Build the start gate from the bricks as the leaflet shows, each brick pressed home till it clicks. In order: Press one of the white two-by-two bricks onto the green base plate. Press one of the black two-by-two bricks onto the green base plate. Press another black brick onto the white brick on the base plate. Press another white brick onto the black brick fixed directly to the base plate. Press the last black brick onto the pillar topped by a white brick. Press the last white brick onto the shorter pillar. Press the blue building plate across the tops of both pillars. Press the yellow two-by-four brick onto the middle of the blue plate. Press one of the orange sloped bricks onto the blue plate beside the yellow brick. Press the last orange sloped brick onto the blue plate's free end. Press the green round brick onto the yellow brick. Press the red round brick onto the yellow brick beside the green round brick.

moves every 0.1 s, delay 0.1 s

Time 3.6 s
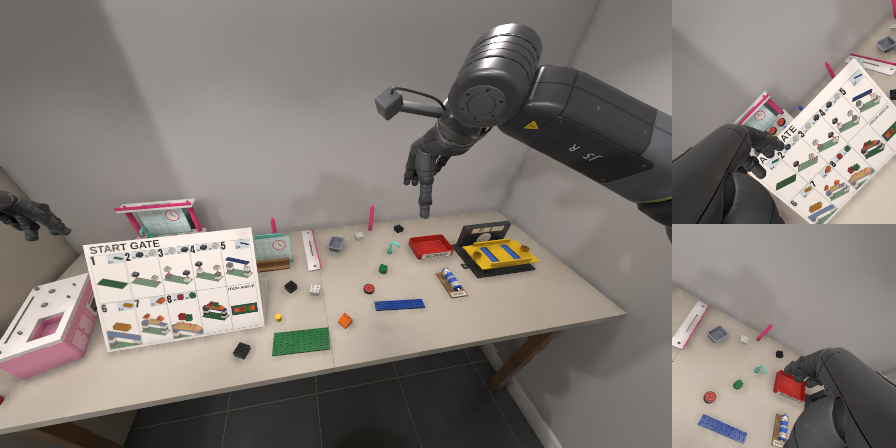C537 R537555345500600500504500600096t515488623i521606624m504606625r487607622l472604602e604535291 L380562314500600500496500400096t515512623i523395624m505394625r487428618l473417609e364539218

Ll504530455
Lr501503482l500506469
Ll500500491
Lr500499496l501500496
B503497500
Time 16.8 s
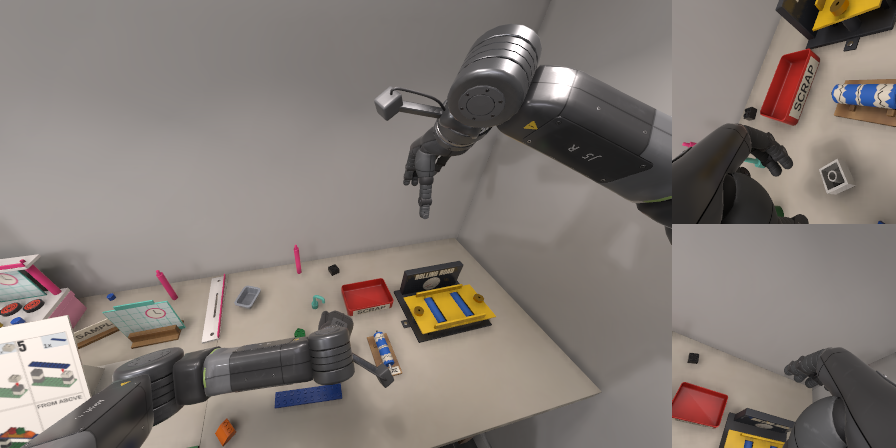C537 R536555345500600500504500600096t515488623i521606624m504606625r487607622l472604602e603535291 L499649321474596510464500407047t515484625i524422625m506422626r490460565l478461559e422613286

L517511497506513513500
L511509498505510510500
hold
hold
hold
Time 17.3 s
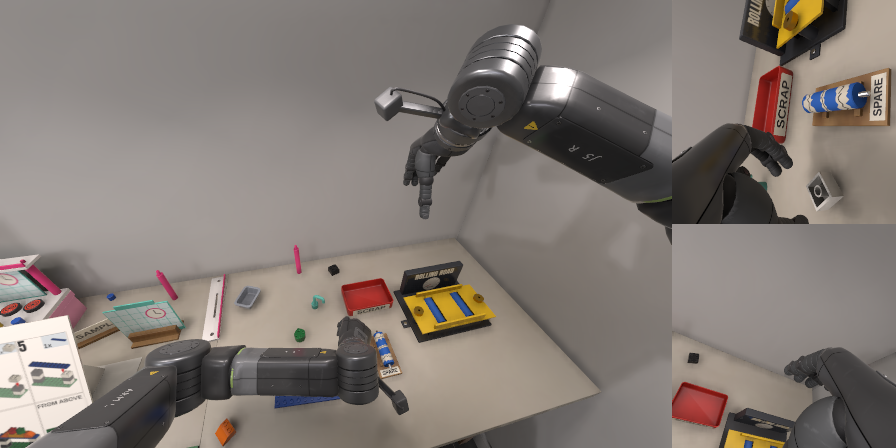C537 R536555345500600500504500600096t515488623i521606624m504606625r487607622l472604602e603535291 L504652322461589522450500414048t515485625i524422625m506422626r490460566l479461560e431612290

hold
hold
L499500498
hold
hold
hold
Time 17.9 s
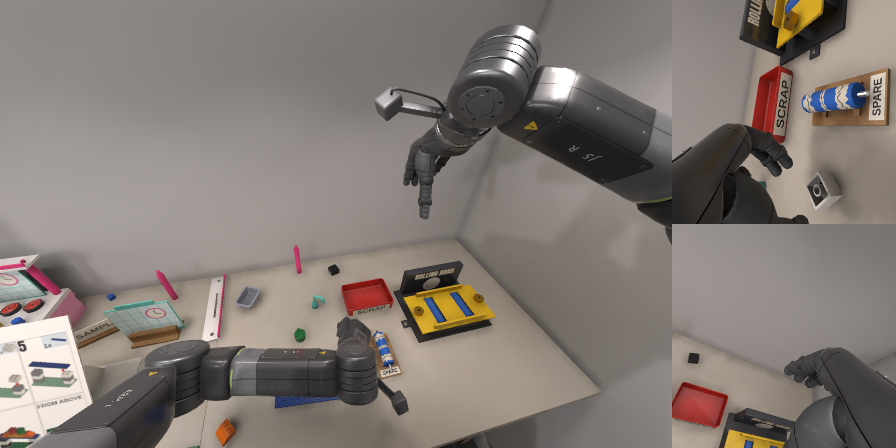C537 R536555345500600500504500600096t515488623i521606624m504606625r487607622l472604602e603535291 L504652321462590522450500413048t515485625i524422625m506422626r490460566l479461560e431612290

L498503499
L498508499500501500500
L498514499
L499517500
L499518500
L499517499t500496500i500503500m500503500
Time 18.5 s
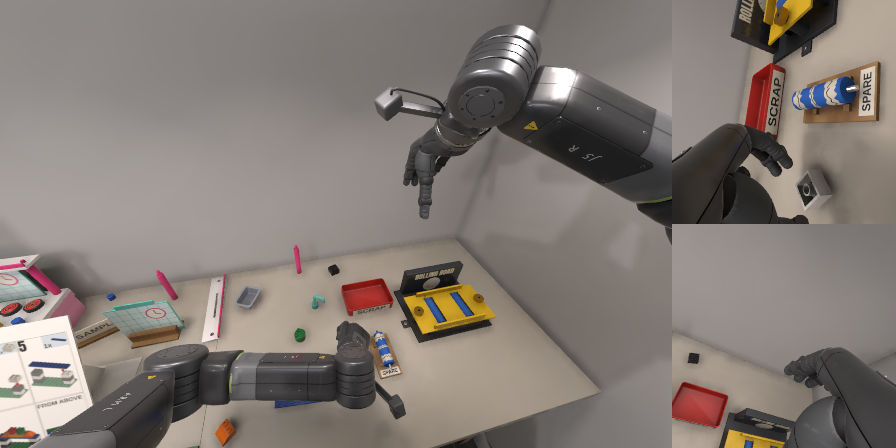C537 R536555345500600500504500600096t515488623i521606624m504606625r487607622l472604602e603535291 L504657321462590522449500414048t515485625i524422625m506422626r490460566l479461560e430613288

L499514499t500494500i500505500m500505500
L499511499i500505500m500505500
L499506499t500495500i500505500m500505500e500500501
L500503499t500495500i500505500m500505500
Lt500495500i500505500m500506500
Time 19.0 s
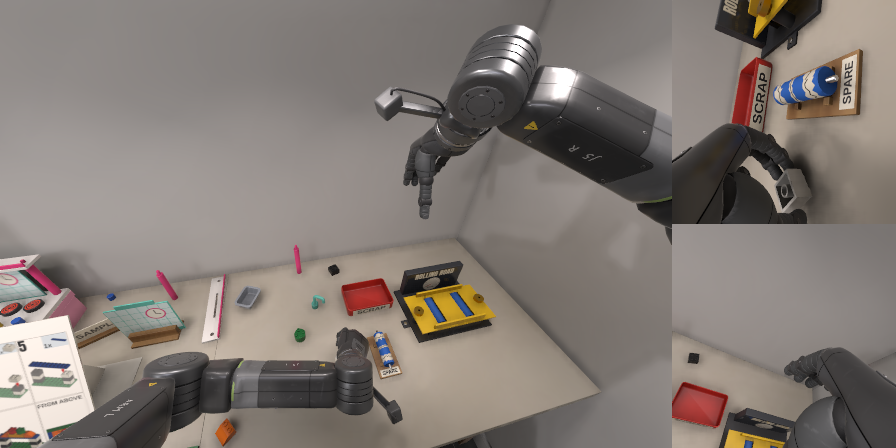C537 R536555345500600500504500600096t515488623i521606624m504606625r487607622l472604602e603535291 L504664321462590522449500414036t515479625i524428625m506428626r490460566l479461560e431615287

Lt500494500i500505500m500506500
L499498499t500499500i500505500m500501500
Lt500492498i500502499m500503498
L499496499t501485496i499504498m500506497r500500497l500500497
L499494499500500499500t502480494i499507498m499508497
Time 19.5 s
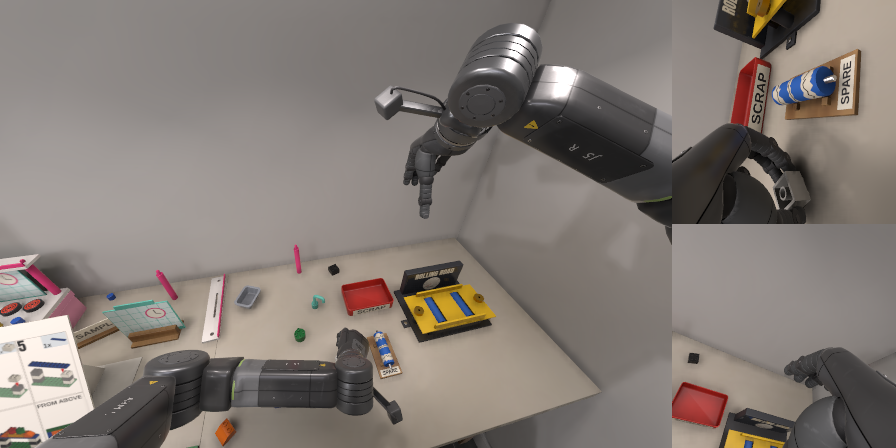C537 R536555345500600500504500600096t515488623i521606624m504606625r487607622l472604602e603535291 L504664321462590522449500414029t515476625i524433626m506432626r490460566l479461560e431615287

L498492500497500493500i499508498r500500497
L497493501493500487500i499509498m499509497r500500497l501500498
L496494501491500484500l501499498
L496495501490500483500r500500497l501499498
L496496501490500483500r500500497l500500498
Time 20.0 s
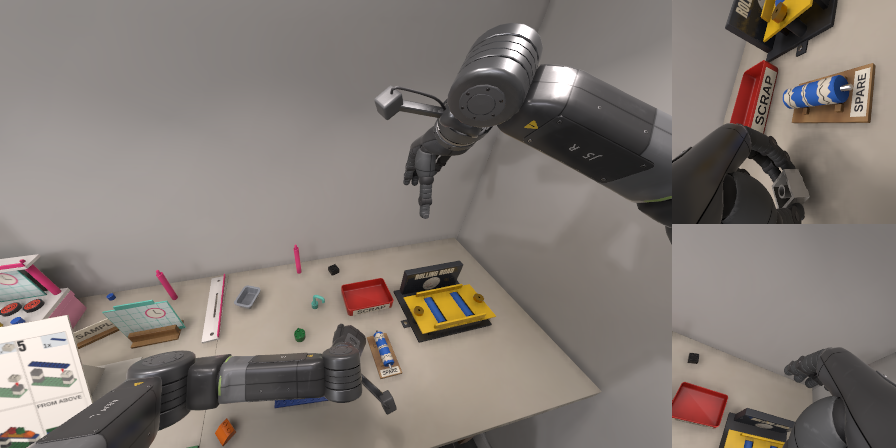C537 R536555345500600500504500600096t515488623i521606624m504606625r487607622l472604602e603535291 L504662322475596515449500414026t515473624i524432625m506432625r490460561l479460556e424614286

L496496501490500483500
L496497501490500483500r500499498l500500498e475494493
L496498501490500483500e476493493
L496498501490500483500
L496499500490500483500t501483496r499499499l500499499
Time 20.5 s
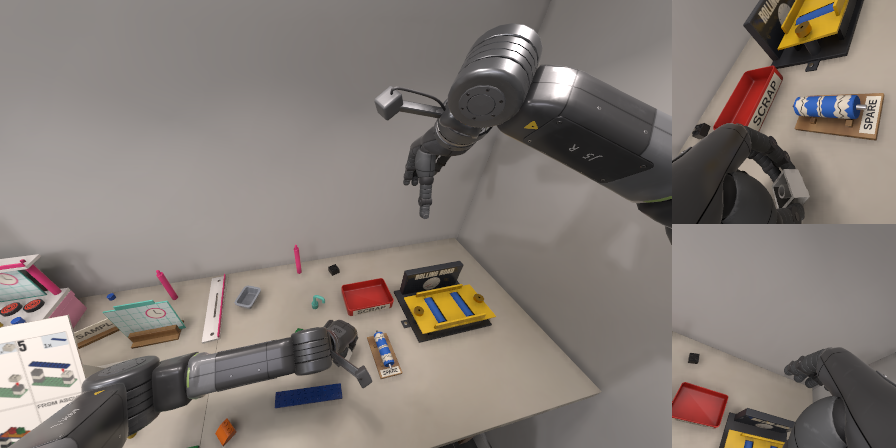C537 R536555345500600500504500600096t515488623i521606624m504606625r487607622l472604602e603535291 L504661322503600498449500414026t515473624i524432625m506432625r490459558l479460553e412612283

L496499501491500483500
L496500501491500483500
L497501501490500484500t501483495m500509497r500499499l500499499
L497501501490500483500
L497501501490500483500
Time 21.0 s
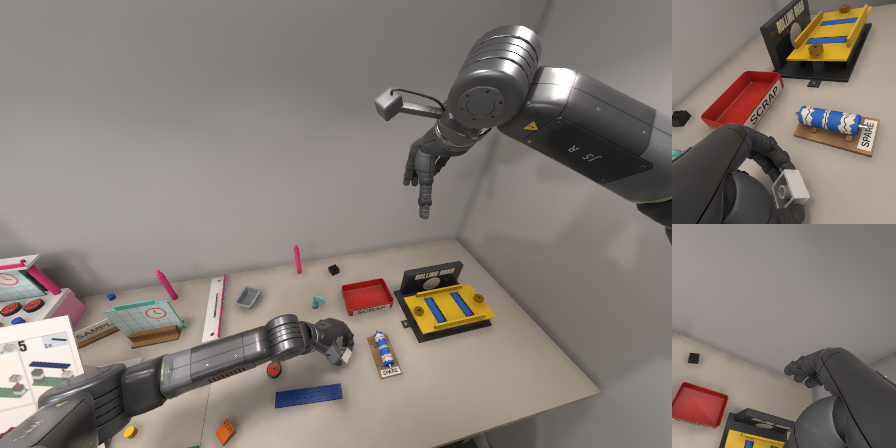C537 R536555345500600500504500600096t515488623i521606624m504606625r487607622l472604602e603536291 L503661322531593482449500414027t515474625i524432625m506432625r490458557l478459552e403610278

L497502500490500483500
L497503500490500483500
L497503500490500483500
L497503501490500484500
L497503502491499485500
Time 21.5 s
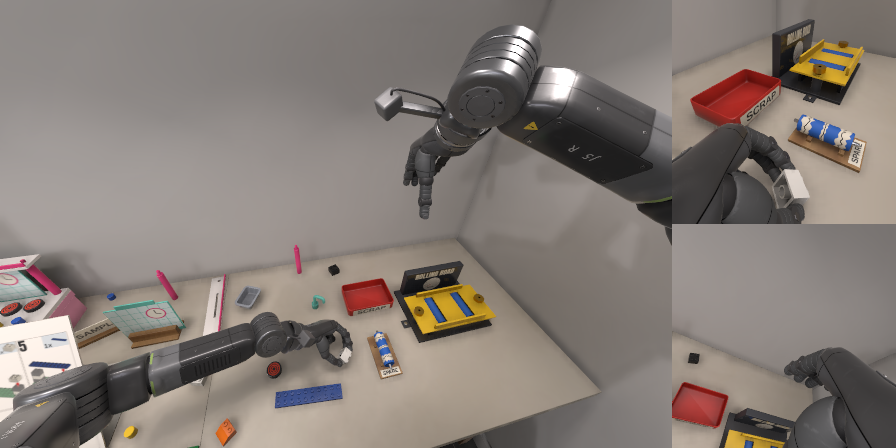C537 R536555345500600500504500600096t515488623i521606624m504606625r487607622l472604602e603536291 L503662322555576467449500414027t515474624i524432625m506432625r490458556l478458551e398607278

L499504500494499490500e502507495
L500505498498500495500e503506497
L501503498
L500502499t500487497i499507499m500507498r500499500
Lt500496499i500502499m500502499
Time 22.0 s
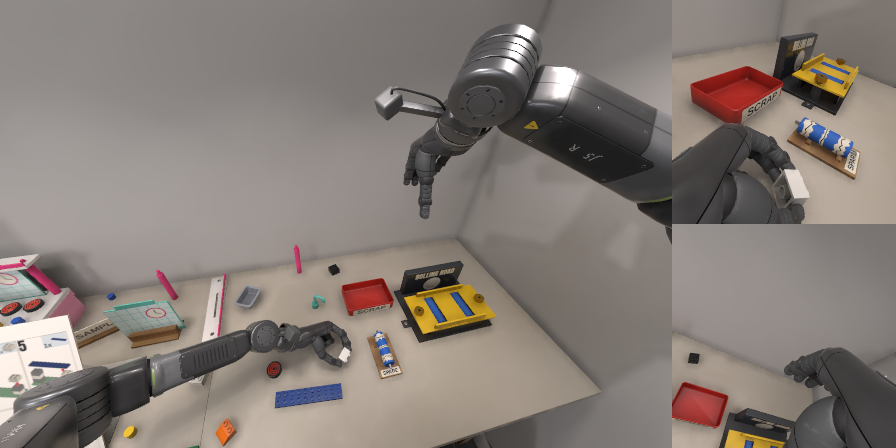C537 R536555345500600500504500600096t515488623i521606624m504606625r487607622l472604602e603535291 L503664322566565461449500414027t515474624i524432625m506432625r490458556l478458551e399608276

L500500499t500501500i500499500m500499500r500501500
Lt500501500m500499500r500501500
Lt500501500i500498500m500498500
Lt500502500i500497500m500498500
Lt500506500i500494500m500495500r500500501l500501501
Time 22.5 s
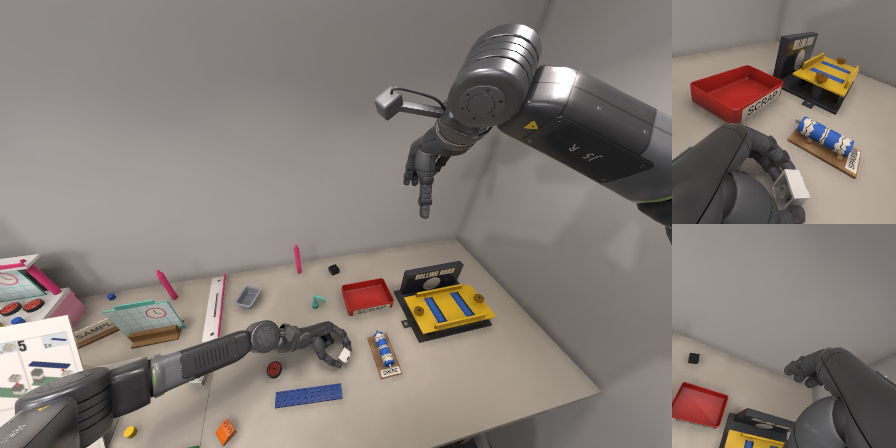C537 R536555345500600500504500600096t515488623i521606624m504606625r487607622l472604602e603535291 L503664322566565461449500414031t515476625i524430625m506430625r490458556l478458551e399608276

Lt500509500i500492500m500492500r500502503
Li500495500r500501506l501502505
Lr500501504l501501503
Lt500501500i500499500l501501505
Lr500500502l500501504
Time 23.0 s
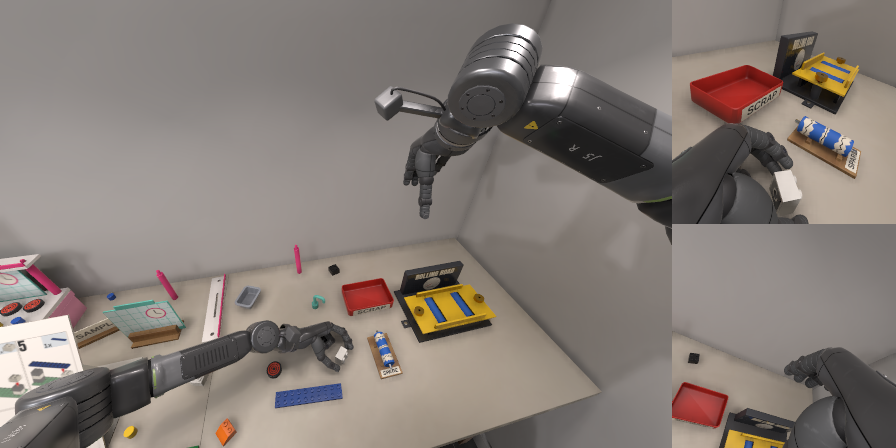C537 R536555345500600500504500600096t515488623i521606624m504606625r487607622l472604602e603535291 L503664322566565461449500414048t515485625i524422625m506422625r490460561l479460555e399608276

Lr500500502l500501504
Lr500500502l500500502
Lr500500502
Lr500500502
Lr500500502
hold
L500498499
L498494500
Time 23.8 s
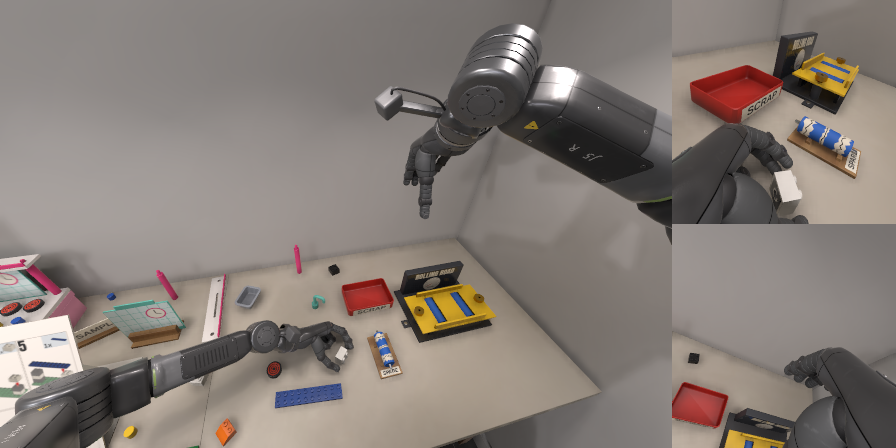C537 R536555345500600500504500600096t515488623i521606624m504606625r487607622l472604602e603535291 L503664322566565461449500414048t515485625i524422625m506421625r490460566l478461559e399608276

L496487501
L494479503
L493474503
L495480503
L498490500
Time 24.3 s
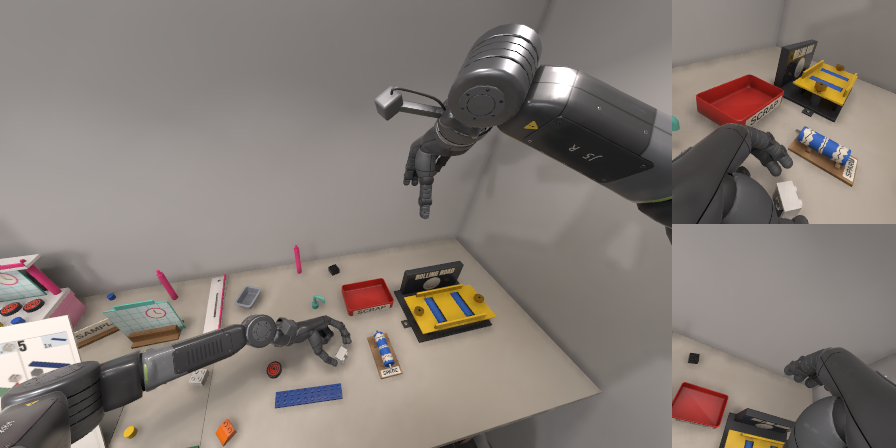C537 R536555345500600500504500600096t515488623i521606624m504606625r487607622l472604602e603535291 L501657323566565462449500414048t515485625i524422625m506421625r490460566l478461559e396604277

hold
L500499499
hold
L500497499501500503500
L501493498504500508500
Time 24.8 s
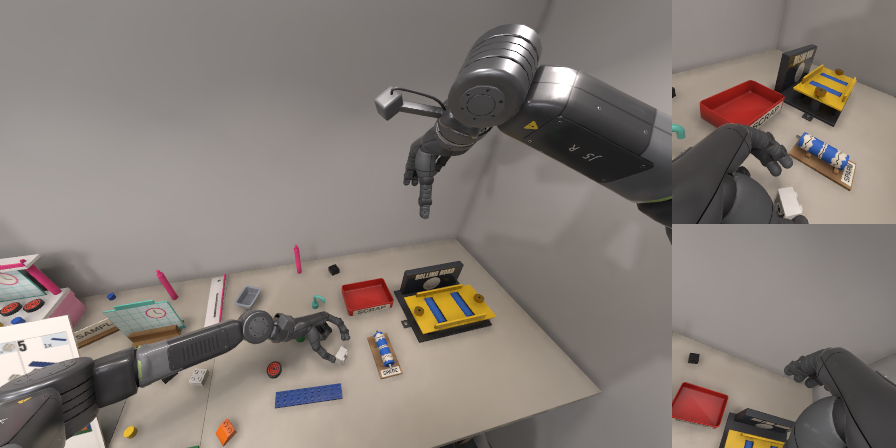C537 R536555345500600500504500600096t515488623i521606624m504606625r487607622l472604602e603535291 L500655324566565461449500414048t515485625i524422625m506421625r490460566l478461559e395603278

L502490498508500513500
L503491497510500516500
L503493497510500517500
L502493498511500518500e507500506
L503493498511500518500
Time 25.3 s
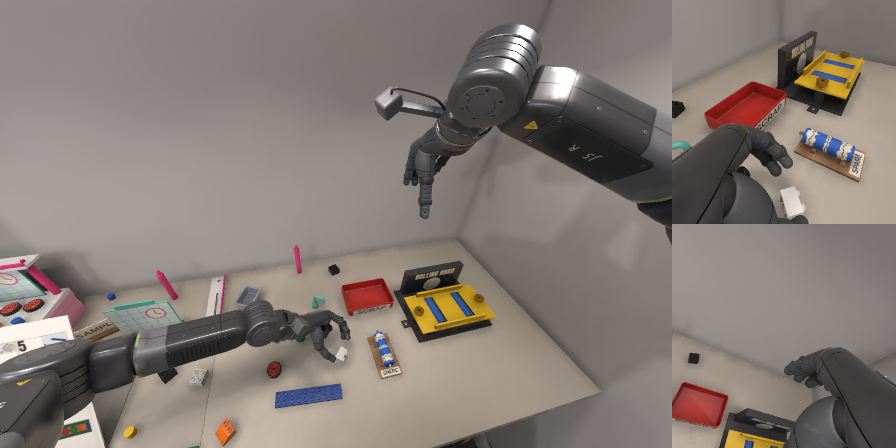C537 R536555345500600500504500600096t515488623i521606624m504606625r487607622l472604602e603535291 L500653323550581470449500414048t515485625i524422625m506421625r490460566l478461559e394598282

L503493499511500518500
L503495498510500517500
L503495498510500517500
L504496496510500517500
L505497496511500518500
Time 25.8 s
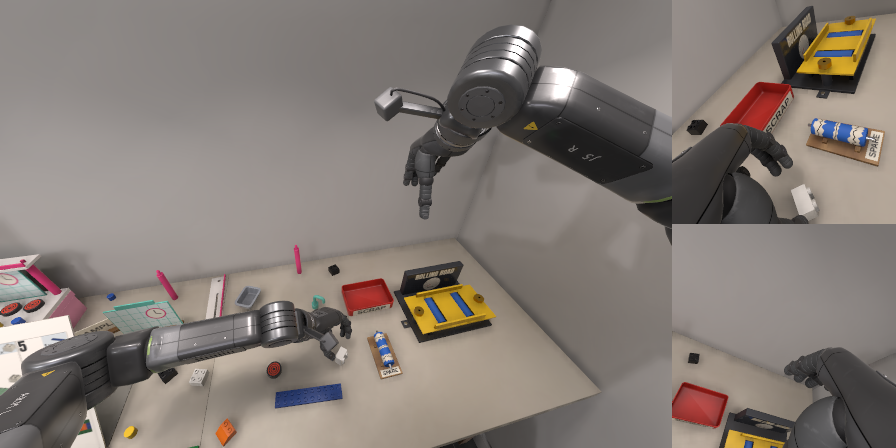C537 R536555345500600500504500600096t515488623i521606624m504606625r487607622l472604602e603536291 L501651323524596486449500414048t515485625i524422625m506421625r490460566l478461559e400599287

L506499496511501518500
L506500496510501517500
L505501496510500517500e528500515
L504501497510500518500
L504501497511500518500
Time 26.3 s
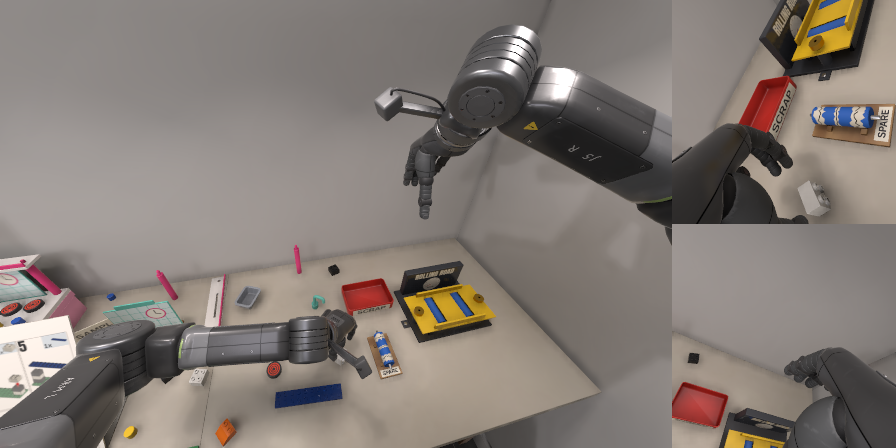C537 R536555345500600500504500600096t515488623i521606624m504606625r487607622l472604602e603536291 L502651322494600503449500414048t515485625i524422625m506421625r490460566l478461559e412600293

L504502497511500517500
L504502496510500517500
L504502496510500518500
L504502497510501518500
L503503497510501517500
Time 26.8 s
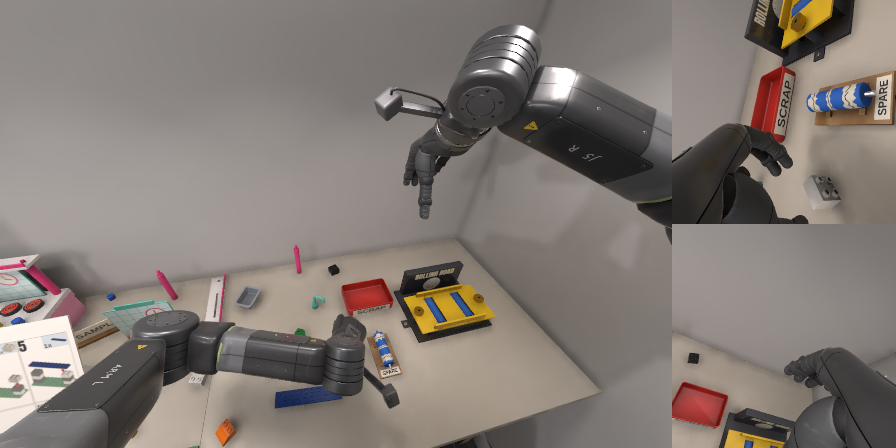C537 R536555345500600500504500600096t515488623i521606624m504606625r487607622l472604602e603535291 L503652322465591521449500414048t515485625i524422625m506421625r490460566l478461559e428601298

L501502498509500514500
L500501498
hold
hold
L498503499
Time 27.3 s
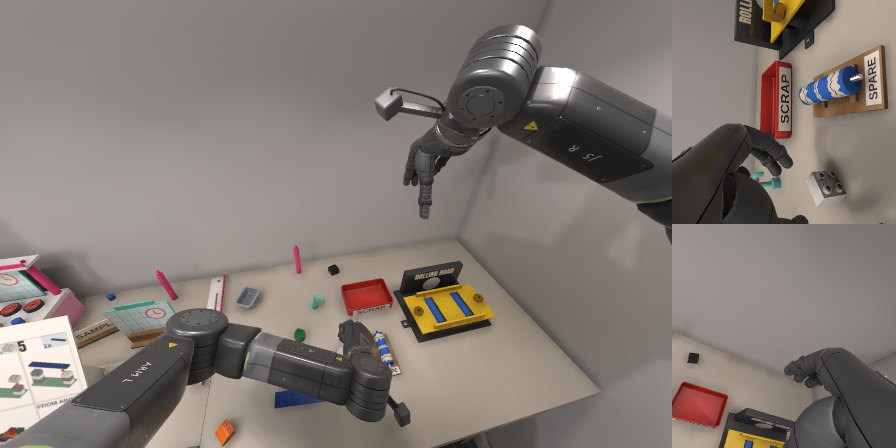C537 R536555345500600500504500600096t515488623i521606624m504606625r487607622l472604602e603535291 L503652322449580531449500414048t515485625i524422625m506421625r490460566l478461559e437602299

L498507499
L498513499500499500500e501503499
L499517499e502504498
L500519499
L500517499t500497500i500503500m500503500
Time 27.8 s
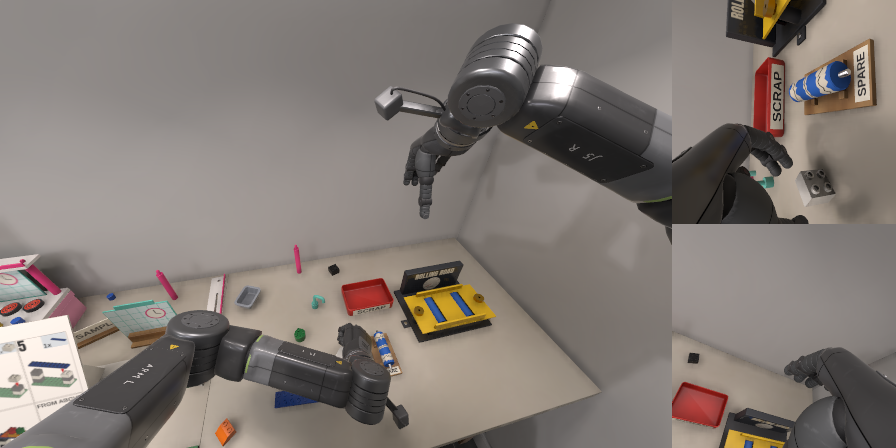C537 R536555345500600500504500600096t515488623i521606624m504606625r487607622l472604602e603535291 L503657322449581530449500414048t515485625i524422625m506421625r490460566l478461559e438603298

L499514499t500495500i500505500m500505500
L498511499t500495500i500505500m500505500
L499506499t500495500i500505500m500505500
L499503499t500495500i500505500m500505500
Lt500495500i500505500m500505500
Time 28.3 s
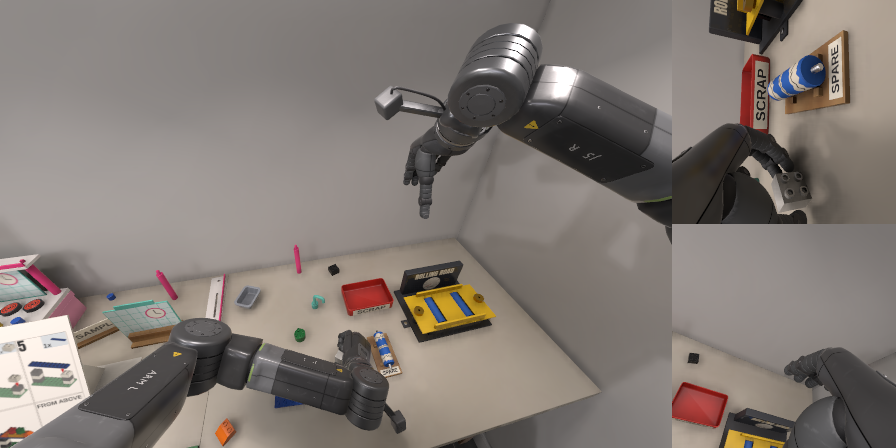C537 R536555345500600500504500600096t515488623i521606624m504606625r487607622l472604602e603535291 L503664322449581530449500414037t515479625i524427625m506427625r490460566l478461559e438606296

Lt500495500i500505500m500505500
Lt500495500i500505500m500505500
Lt500496499i500502499m500502499
L499496499t501489497i499504499m500504498r500500498l500500498
L499494499499500499500t502482495i499506498m500507497r500500497l501500497
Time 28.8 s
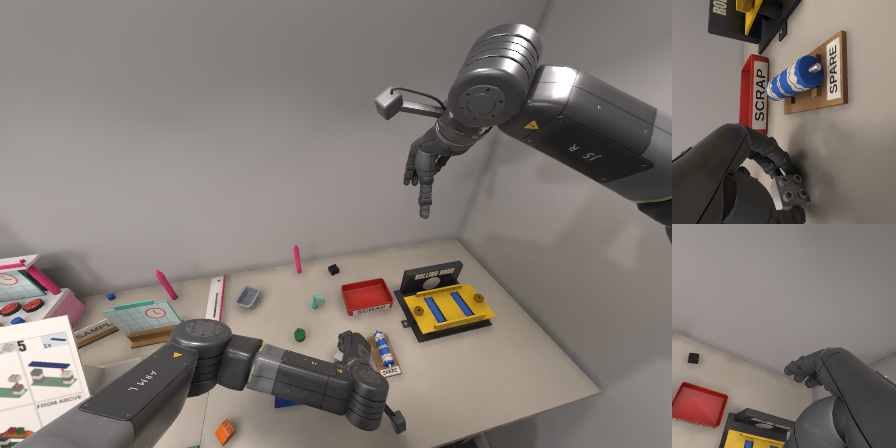C537 R536555345500600500504500600096t515488623i521606624m504606625r487607622l472604602e603535291 L503664322449581530449500414029t515476625i524432625m506432626r490460566l478461559e438606296

L498492500496500494500t502482495i499508498r500500497
L497492501493500488500i499510498m499509497r500500497l501499497
L496493501491500485500r500500497
L496495501491500484500r500500497l500500498e471495498
L496496500491500484500m500509497r500500497l500500498e472495497
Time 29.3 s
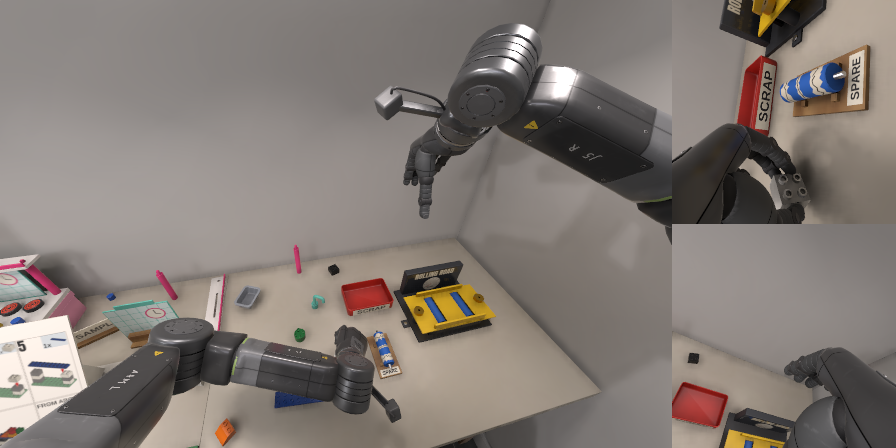C537 R536555345500600500504500600096t515488623i521606624m504606625r487607622l472604602e603535291 L503662322462590522449500414027t515474624i524433626m506432625r490460561l479460555e431605296

L497496501491500484500e472495496
L497497501491500484500t501483495r500499497l500499498e472496494
L497498501491500484500
L496498501491500484500
L496498501491500484500r499499499l500499499
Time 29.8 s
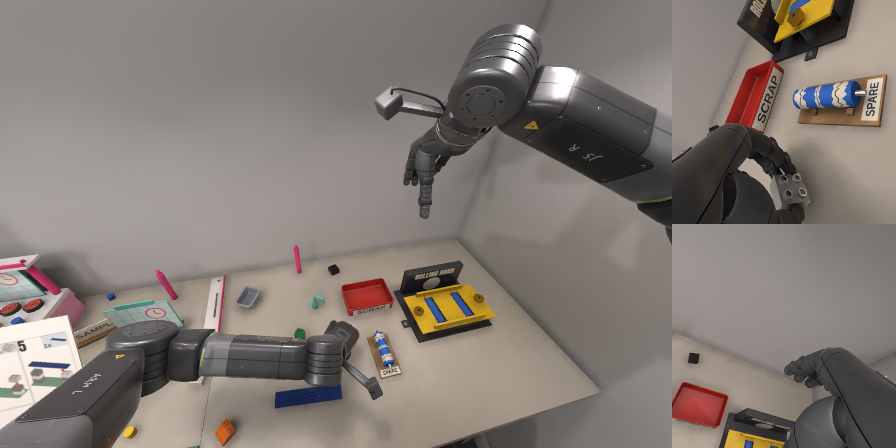C537 R536555345500600500504500600096t515488623i521606624m504606625r487607622l472604602e603535291 L502661322488599507449500414027t515474624i524433626m506433625r491459557l479459552e418603294

L496499501491500484500
L496500501490500484500
L496501501490500484500r500498499
L497500501491500484500
L497501500491500484500
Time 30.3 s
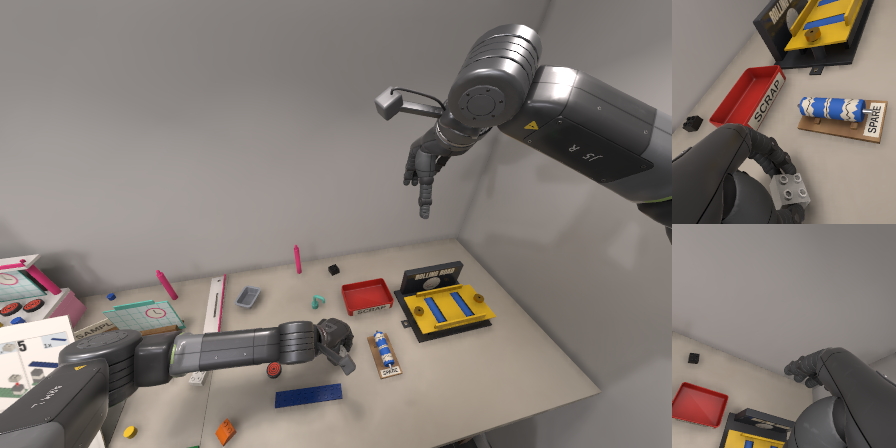C537 R536555345500600500504500600096t515488623i521606624m504606625r487607622l472604602e603535291 L502661322515598490449499414027t515474624i524433626m506433625r490457556l478458551e406601289

L497501501491500484500
L496502501491500484500e486493495
L497502501491500484500
L497503500491500484500
L497503501491500485500
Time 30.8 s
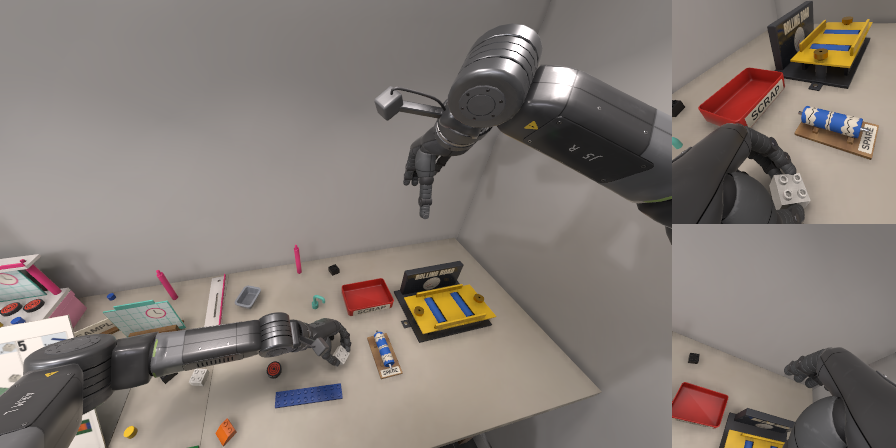C537 R536555345500600500504500600096t515488623i521606624m504606625r487607622l472604602e603535291 L502662322541588476449500414027t515474624i524433626m506433625r490457556l478458551e399599285

L498504501495500490500
L499505501
L500505499
L501502498500500500500t501487497i499507498m500506498
Lt500496499i500502499m500502499
